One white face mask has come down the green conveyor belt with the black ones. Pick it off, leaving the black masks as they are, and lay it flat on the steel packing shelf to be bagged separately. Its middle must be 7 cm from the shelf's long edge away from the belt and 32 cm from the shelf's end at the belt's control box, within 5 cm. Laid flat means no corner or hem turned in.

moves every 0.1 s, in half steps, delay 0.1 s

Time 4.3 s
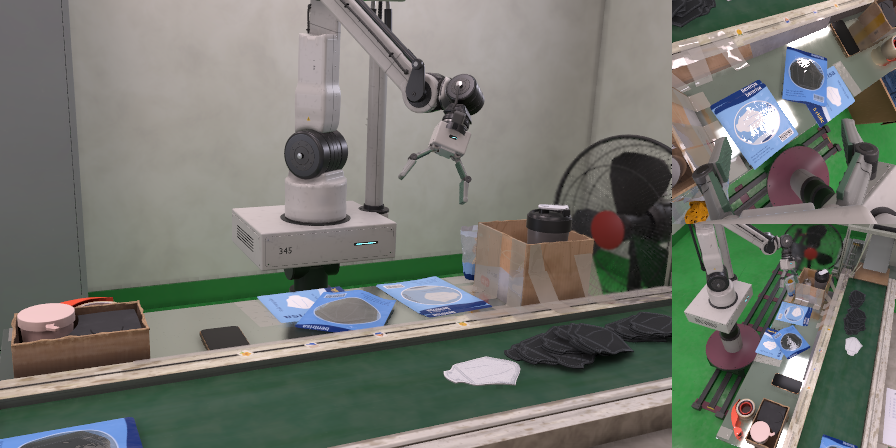C514 R555580639467582454407464502126e491461725

hold
R501500487499498499500
R502500464496498496500
R503502433493496493500
R503502404491494489500
R505504381488490487500
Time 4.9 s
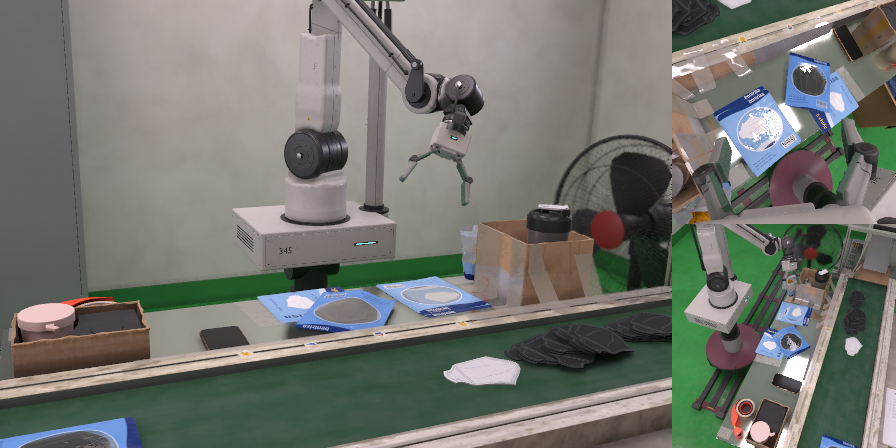C514 R555581633469582452406466502126e492461724

R504506367486490485500
R505508360485488484500
R506512355484488485500
R505514354484488485500
R506516352484488485460
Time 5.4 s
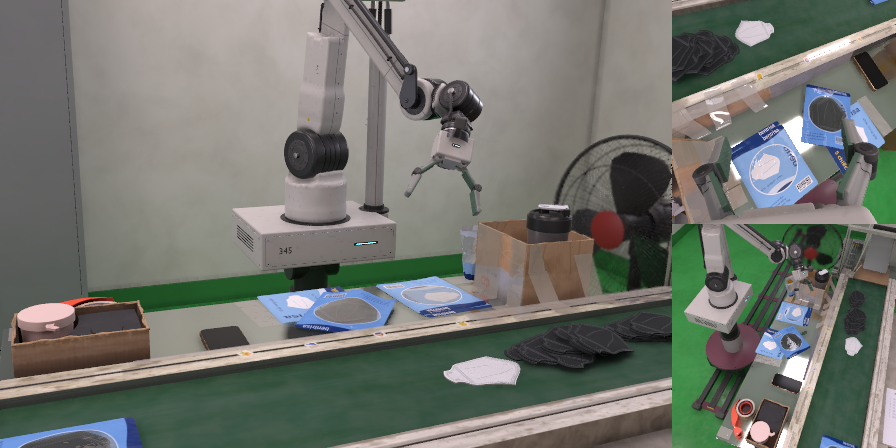C514 R556582610480581444403474498126e498462716

R505520354483488483460
R506522355483488483460
R506526355483488483460
R505530357485490484460
R503536358484490485463
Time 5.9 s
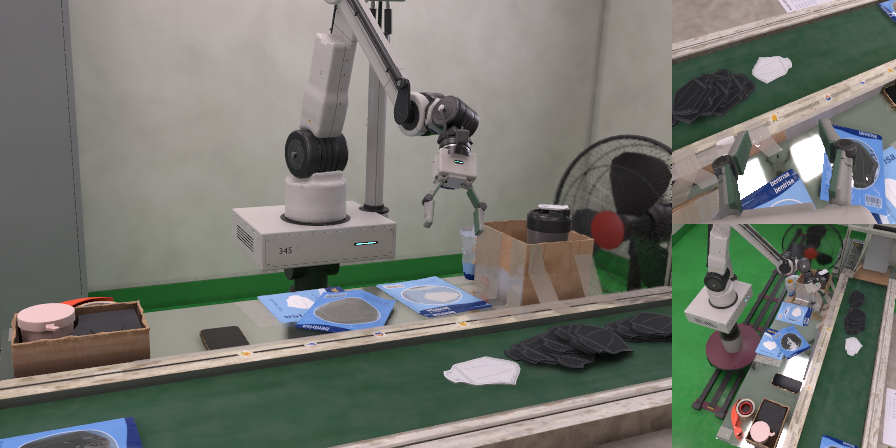C514 R558586581493576435401485493087e506465701

R505540360484490485500
R506546361482488484500
R507550364483488483500
R505558368485488484500
R504564372486490485500
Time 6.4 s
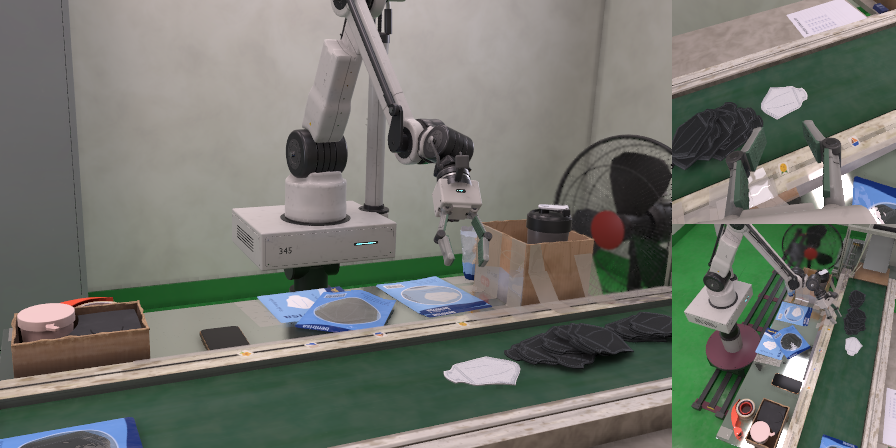C514 R559594554505569428401494487050e513473681

R505574378489492488500
R502584384
R503590398497498497500
R502588413
R501578436
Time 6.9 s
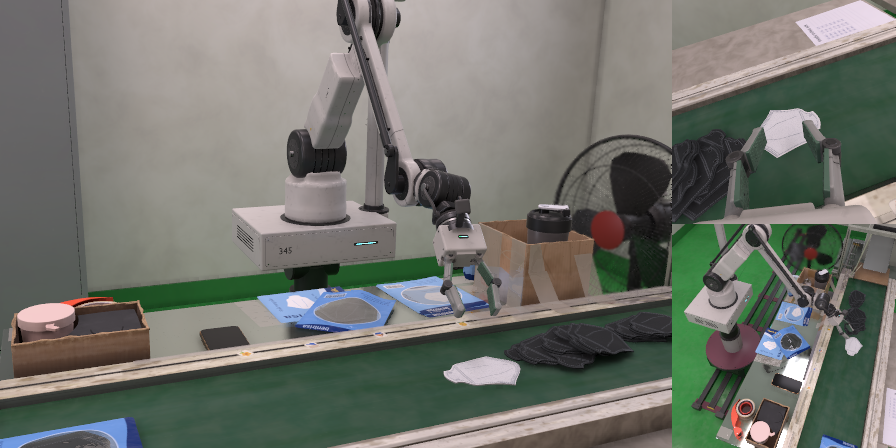C514 R560610528514564424402500482050e517488659

R500564455
R500546473
hold
hold
hold
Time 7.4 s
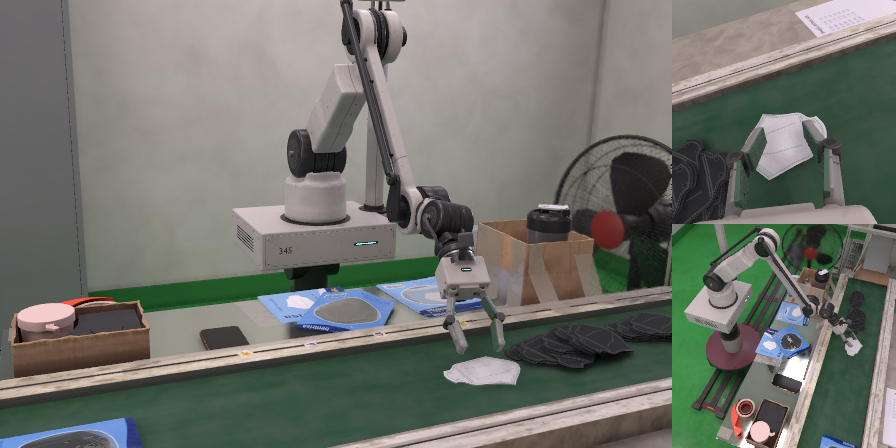C514 R560620521514564424402500482050e520498649

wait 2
R500502497
R501504493
R502506489
R502506489
R502506489
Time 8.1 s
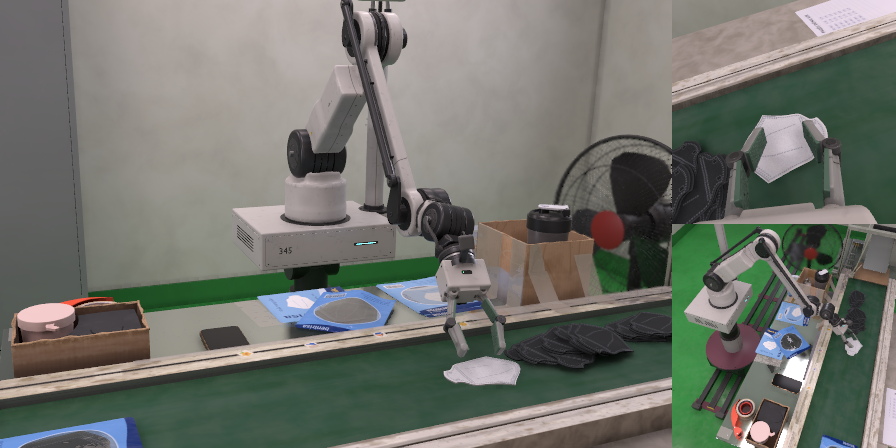C514 R561621520514564424402500482050e520499648

R502508489
R504508487
R504508487
R504508487
R504508487
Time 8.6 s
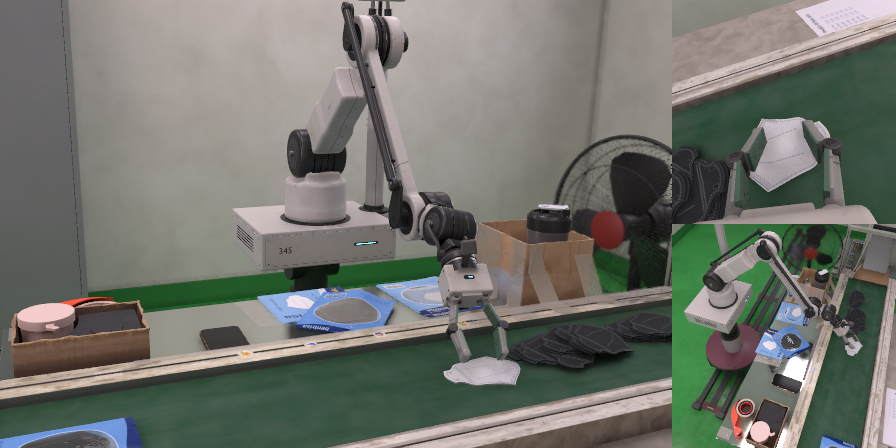C514 R561623517514564424402500482050e520501646

R504508487
R502508489
R502508489
R502508489
R504508490
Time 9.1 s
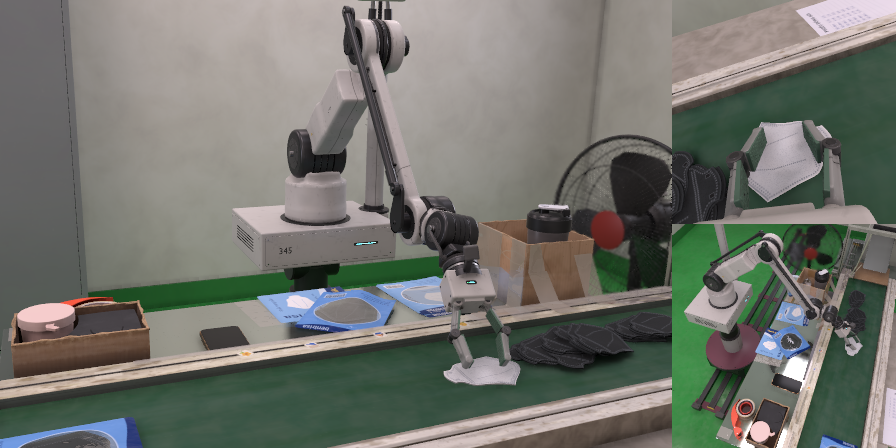C514 R562624515514564424402500482050e521503645

R501510493
R501512496
R500514500
R500516500
R500516500
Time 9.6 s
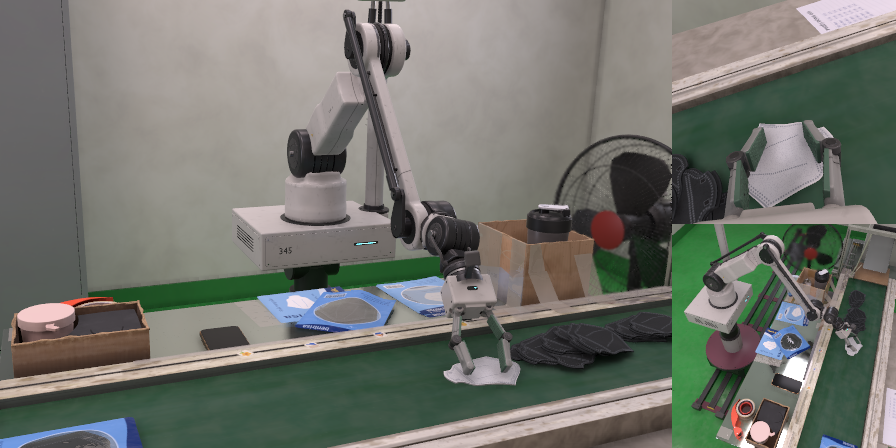C514 R562626514514564424402500482050e521505643

R500516500
R500516500
R500500500
hold
hold
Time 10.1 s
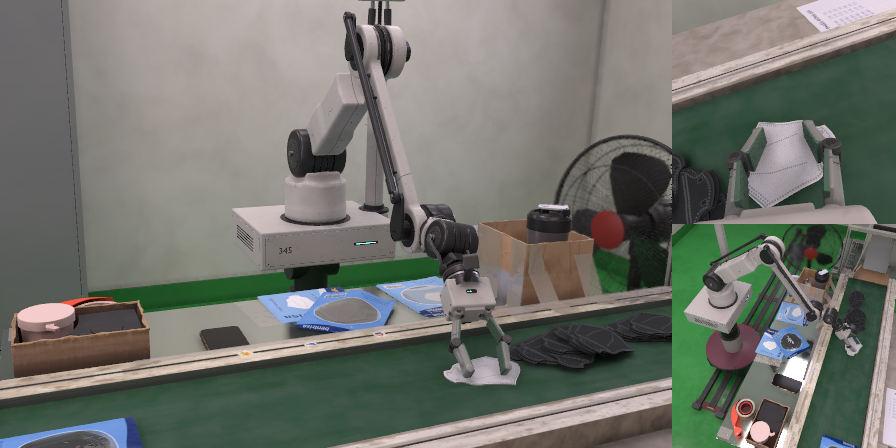C514 R562627514514563424402500482050e522506642

hold
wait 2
R500504500
R500506500500500500490
R500506500500500500490
R500504500500500500490
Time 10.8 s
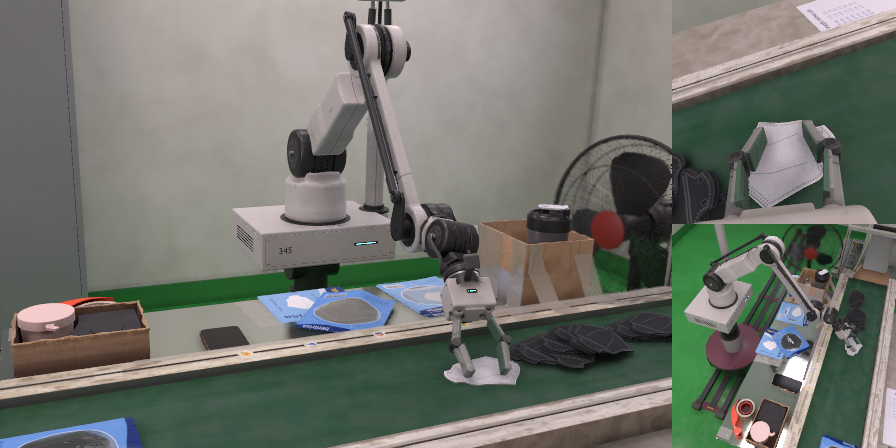C514 R562627514514563424402500482049e522506642

R499504499500500500490
R500504497501500501490
R500504497501500501490
R500504497501500501490
R499504499500500500490
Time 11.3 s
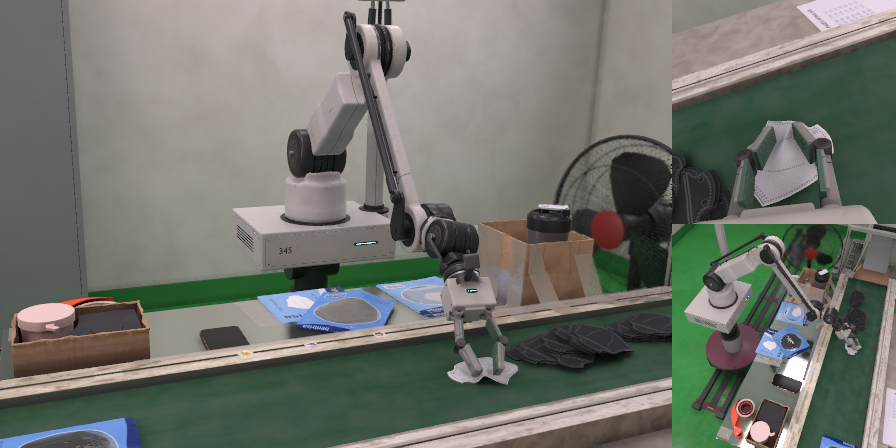C514 R562627514514563424402500482024e522506642

R499504499500500500490
R499504499500500500492
R499504499500500500494
hold
hold
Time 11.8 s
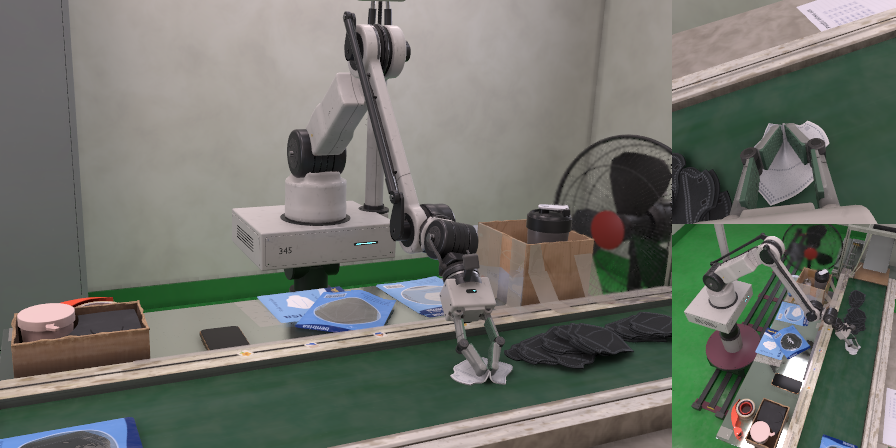C514 R562627514514563424402501482005e521506642

hold
hold
R501504499501500501490
hold
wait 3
R499486499
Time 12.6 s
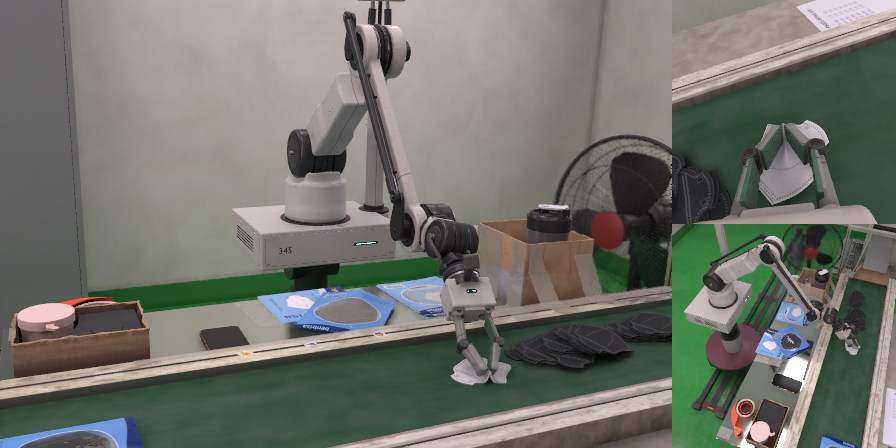C514 R562627514514563424402500482004e522506642

R496466502
R482436508500502500500
R466414517500504500500
R439404529500510500500
R416404540500516500500
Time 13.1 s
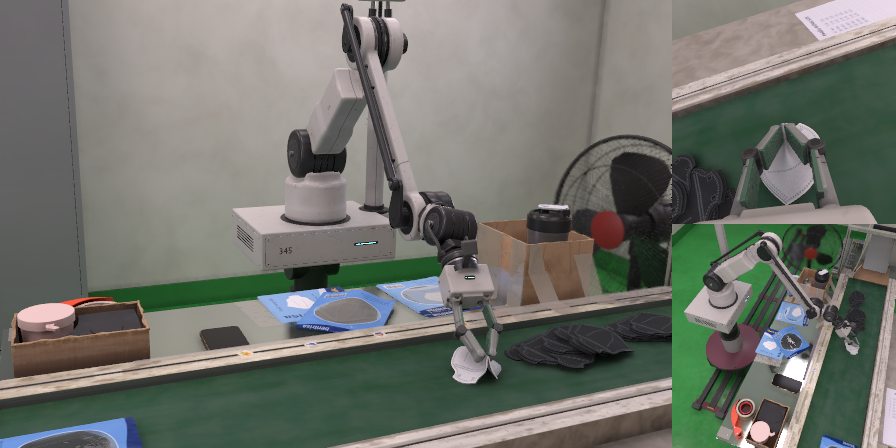C514 R560620515513564424401500483004e519500646

R394414550500520500500
R383426556501520501500
R376438561501522501500
R370448561501522501500
R368456564501522501500
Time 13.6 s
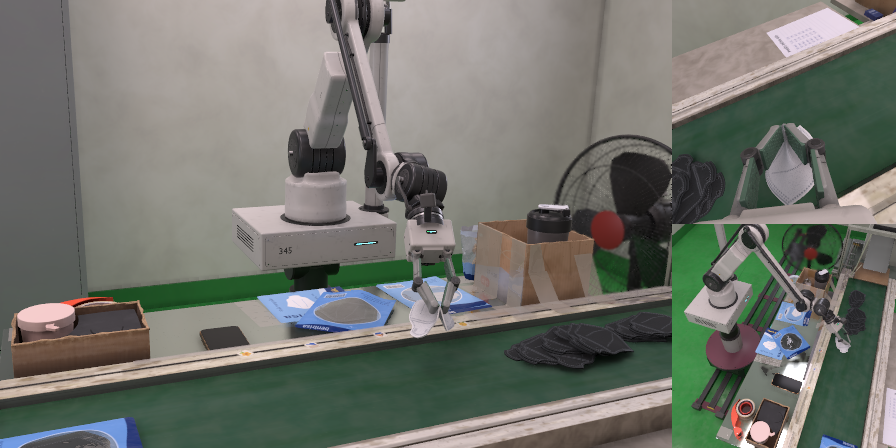C514 R541603524505564424400500494004e510485659

R365462564503522500500
R365466564503522500500
R366470565503522500500
R363472566501522501500
R363474566501522501500
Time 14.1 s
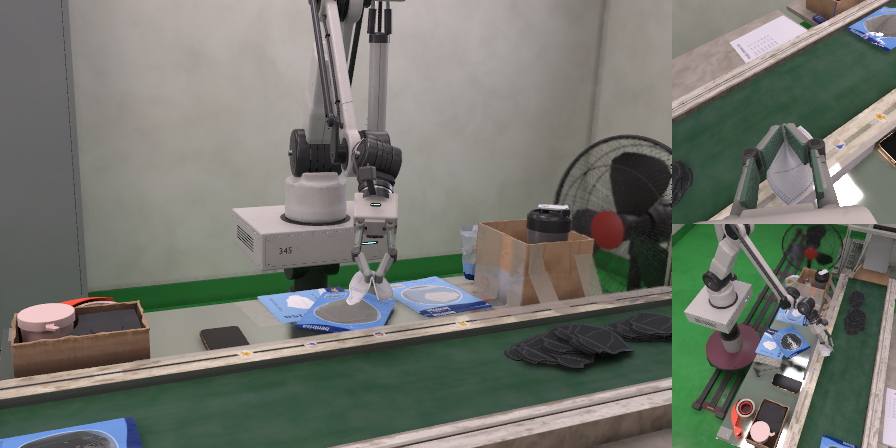C514 R514596536494566425400501508004e500475672

R362476567501522501500
R365478567503522500500
R364480568503522500500
R363482566503522500500
R362484567503522500500
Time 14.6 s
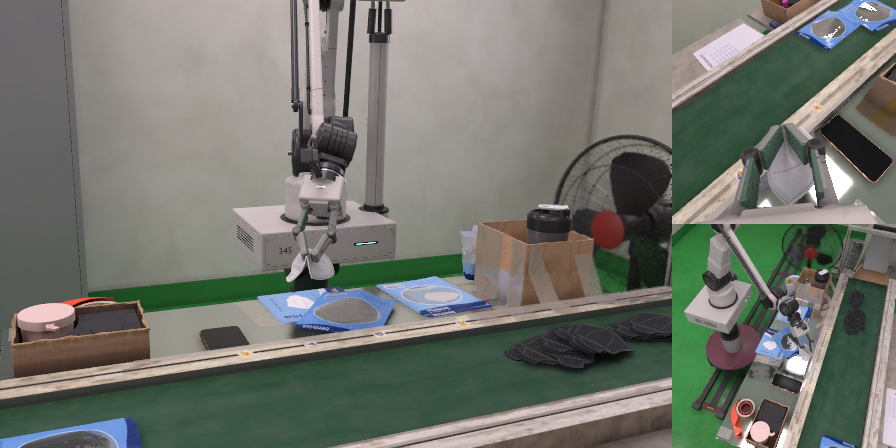C514 R490591548485566427402501521004e492469684

R362484567503522500500
R362484567501522501500
R362486567501522501500
R362488567501522501500
R362490567503522500500
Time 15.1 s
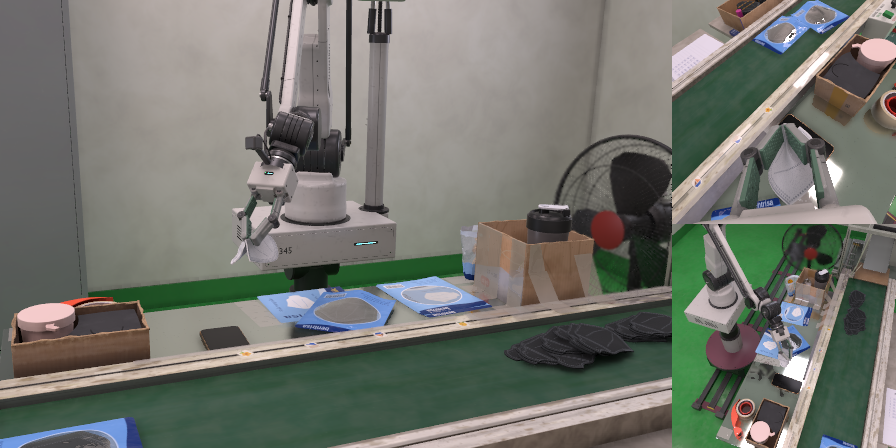C514 R461588562474567431407501536004e486466694

R364492568503524500500
R365494567503522500500
R375498562503522500500
R388502556503518500500
R410508543501516501500
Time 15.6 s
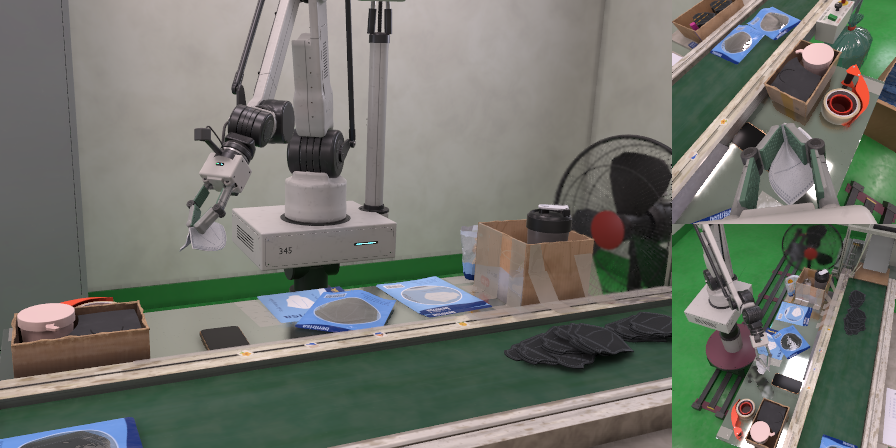C514 R434586575465569436413501549004e482464701

R431510535501512501500
R456508522
hold
hold
hold
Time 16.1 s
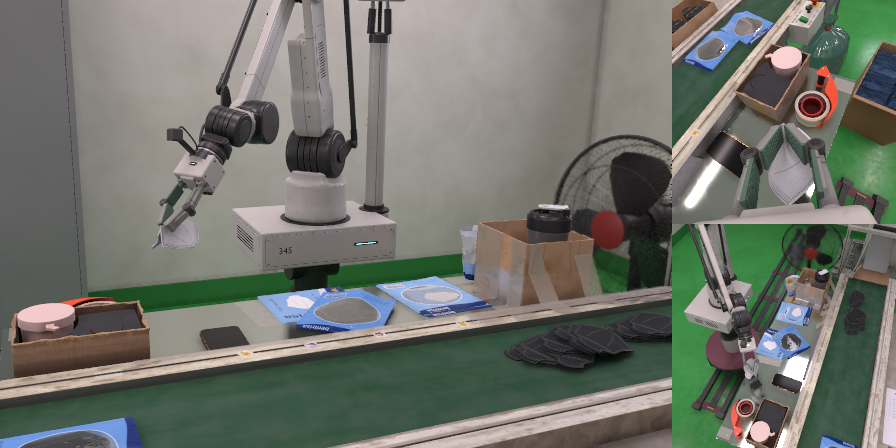C514 R421587581460569440416500555004e479464702

hold
R500504500
R500512500e499512499
R500524500e500524500
R500540500e500540500
R500552500e498550496
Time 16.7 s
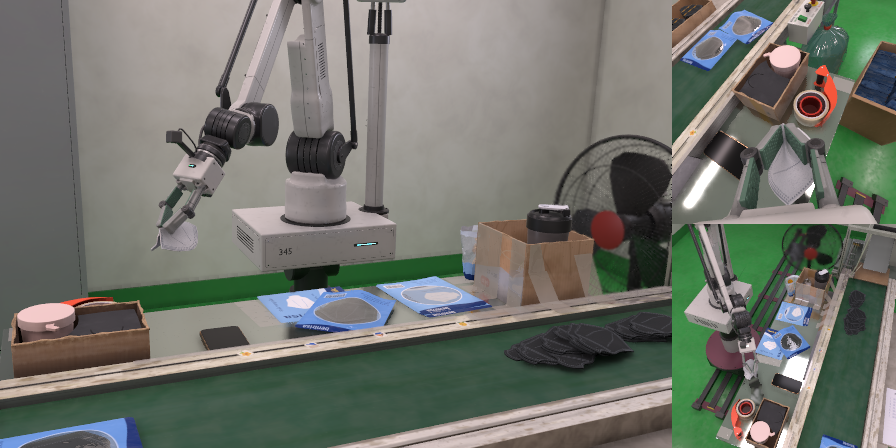C514 R420589581460569440417500555004e479465701

R500566500e497558489
R499566499e497560492
R500566500e497560492
R500558500e500558500
R500556500e501558501
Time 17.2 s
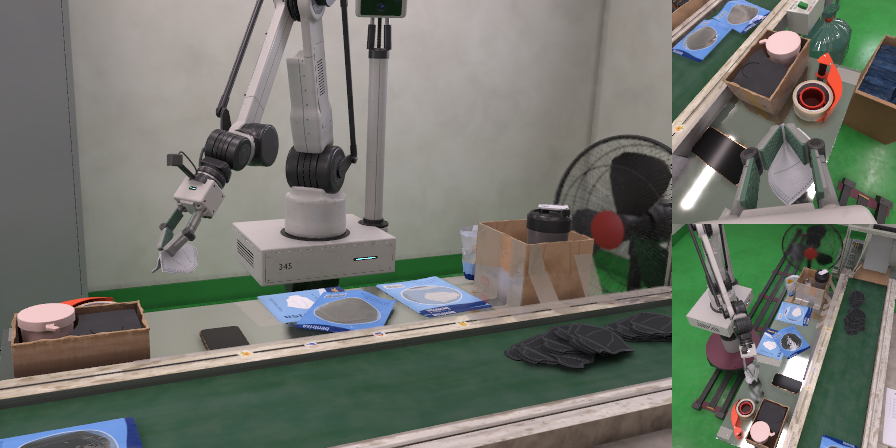C514 R420600581460569440417500555004e478476700

R500556500e501558501
R500558500e500558500
R500560500e500558500
R500558500e499558499
R500558500e501558501
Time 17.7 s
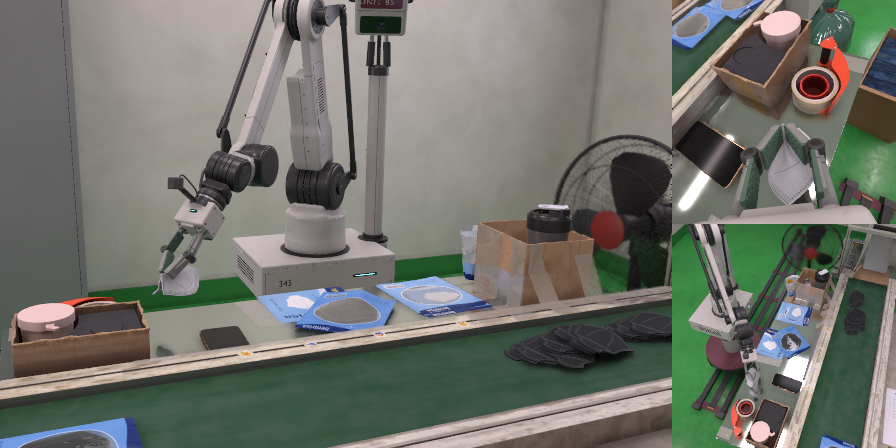C514 R420611581460569440417500555004e478487700

R500558500e501558501
R500558500e500558500
R500558500e501558501
R499556501e500558503
R499552501e502556507
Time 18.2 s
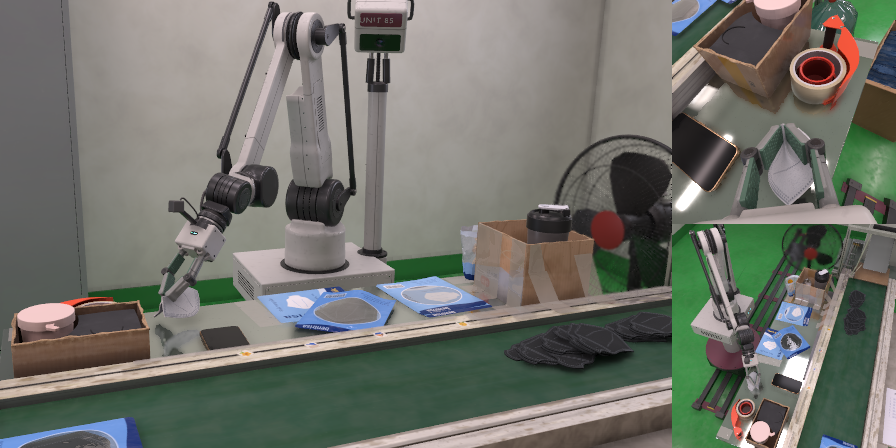C514 R420624581460569440417500555004e478499700

R500544500e505554512
R500530500e505540512
hold
R500506500
hold
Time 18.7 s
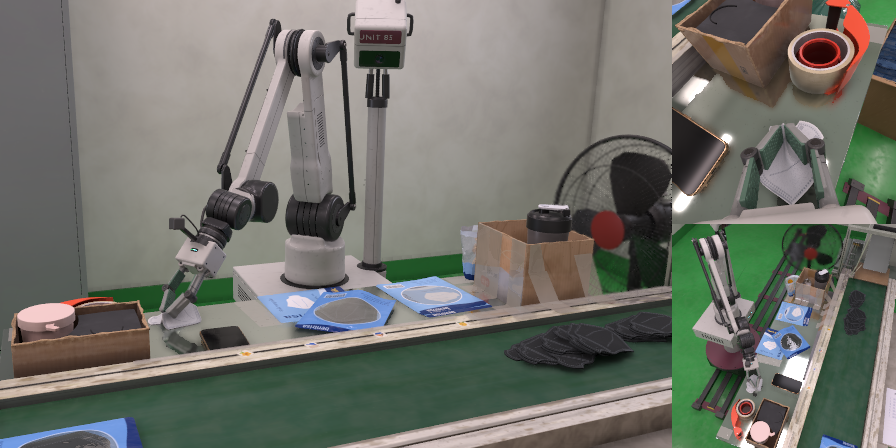C514 R420631581460569440417500555004e479508702

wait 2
R500502500
R500504500
R500508500
R500512500
R500514500
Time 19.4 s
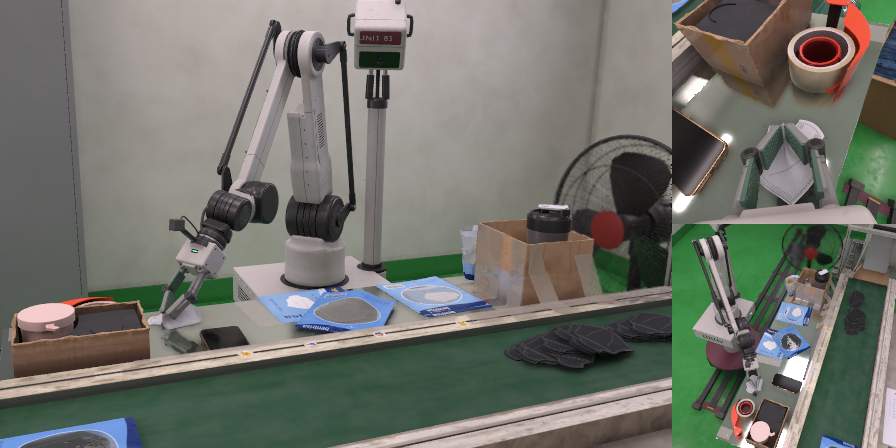C514 R420632581460569440417500555004e479508701

R500516500
R500516500
R500516500
R500500500
hold
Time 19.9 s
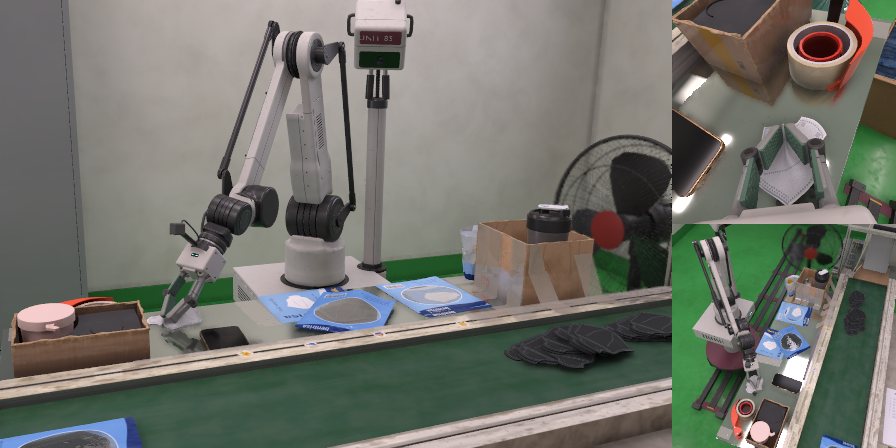C514 R420634581460569439417500555004e478509699

hold
hold
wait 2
R500504500
R500506500500502500540
R500508500500502500540
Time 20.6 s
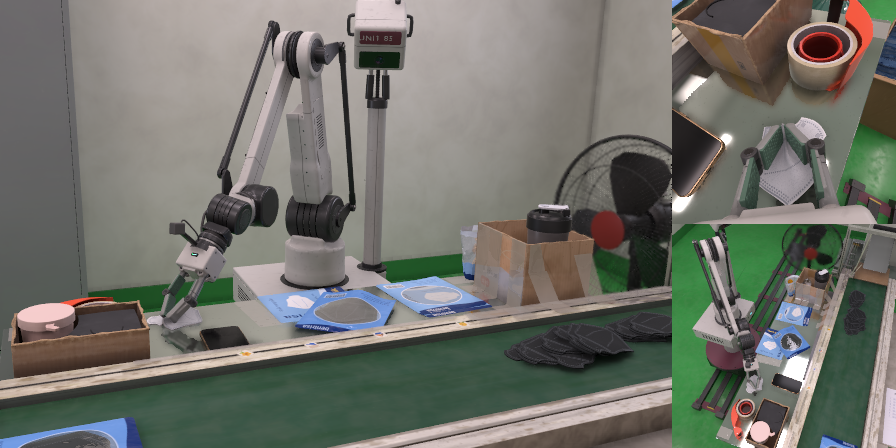C514 R420634581460569440417500555004e478509700

R500508500500500500540
R500506500501500499540
R500506500501500499540
R499506499501500499532
hold
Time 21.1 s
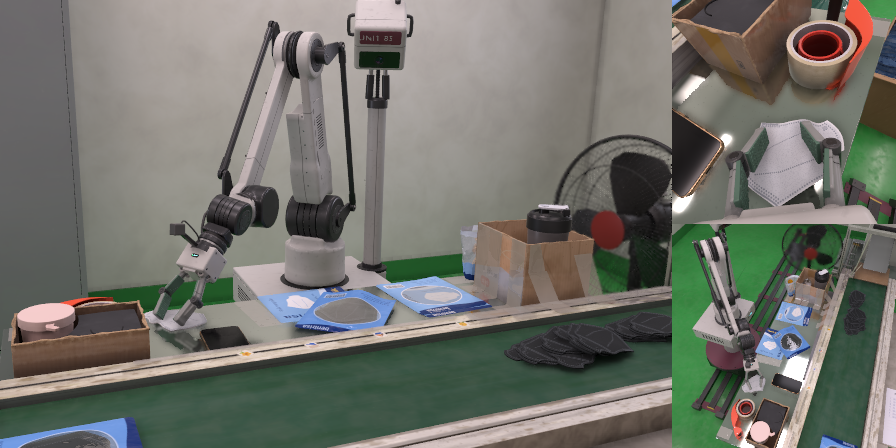C514 R420634581460569440417500556054e478509699

hold
hold
R500504500500500500497
hold
hold
R499502499
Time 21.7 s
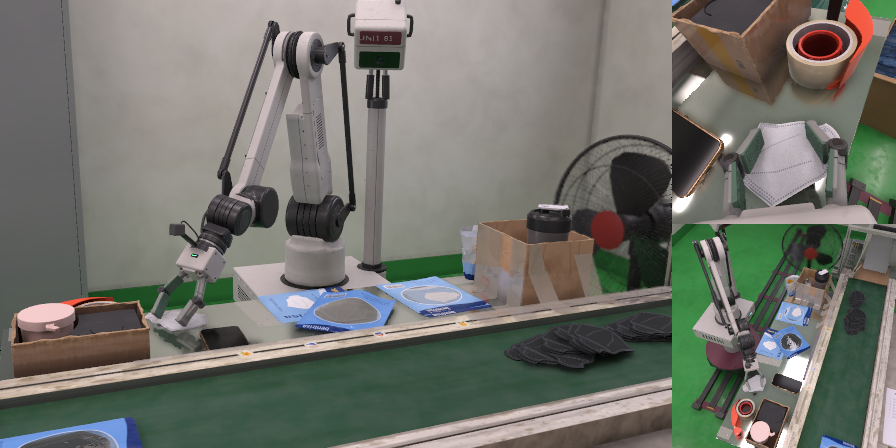C514 R420634581460569440417500556062e478509699

R500490500
R501472501
R505444507
R511416515500500500503
R520396529
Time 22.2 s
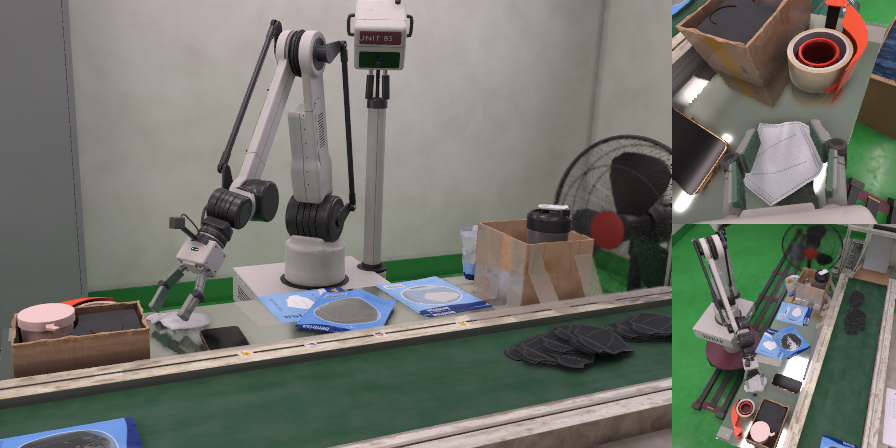C514 R421629582460569440417500556066e480508703

R529388542
R531402546
R529422542
R520452529
hold
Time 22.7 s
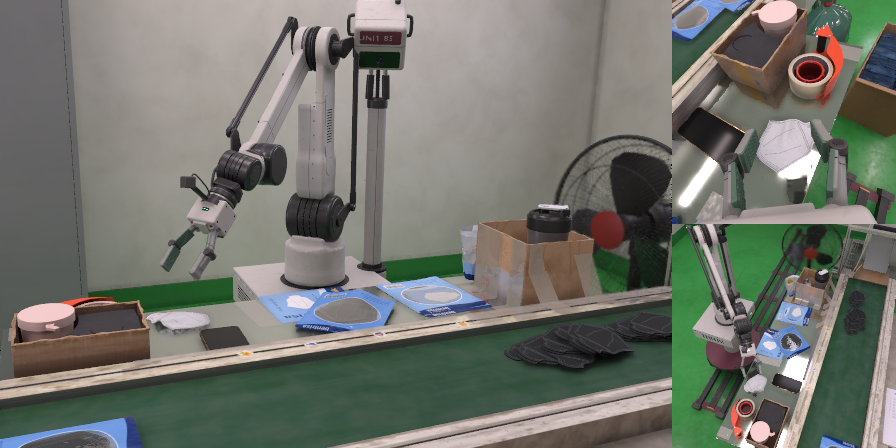C514 R426611589460570440417500556069e489505725

hold
R501498501
hold
hold
hold
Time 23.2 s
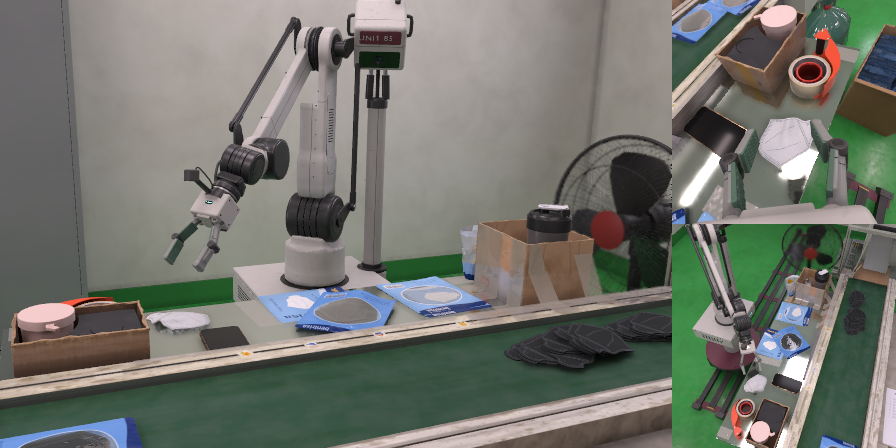C514 R427609590460569440417500556069e490505729

hold
hold
hold
hold
hold
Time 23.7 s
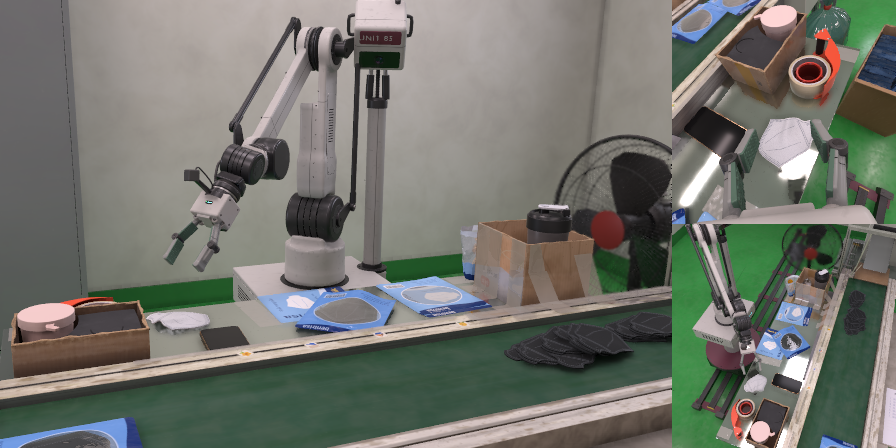C514 R427609591460569440417500556069e490505729

done
